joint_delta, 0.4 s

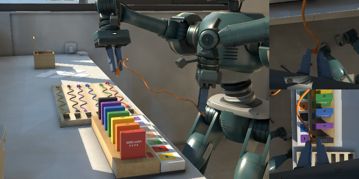R joints 111 34 -98 84 -64 76 -25, 527 -97 213, 9 34 -94, 96 -26 0, 12. L joints 117 43 -114 122 -78 72 28, 384 141 109, 6 -6 -100, -71 -70 0, 15. Torso joints 378. Base. Camera 1244 784 431, -65 -72 -25, -74 67 1

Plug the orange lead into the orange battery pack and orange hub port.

R465441518435492434516489 L482524498519376404597485 B500500500
